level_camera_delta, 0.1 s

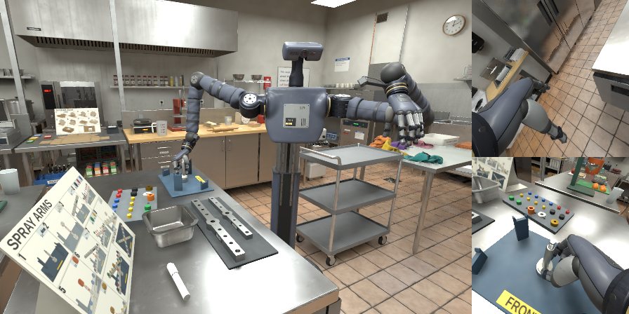R -279 439 1290, 24 90 -35, -83 1 -56, 12, tips 18 29 123, 15 67 126, 7 45 63, -10 43 56, -22 42 51. L 497 146 790, 0 100 0, 7 0 100, 96, tips 15 12 123, 21 -106 124, 4 -106 125, -13 -107 122, -28 -104 102. Base. Camera 1392, 0 26 97, 100 -1 0

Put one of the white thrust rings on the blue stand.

R501505500501501499504t499495500i500501499m500500500r500500500l501500500 L499500500 B500500500
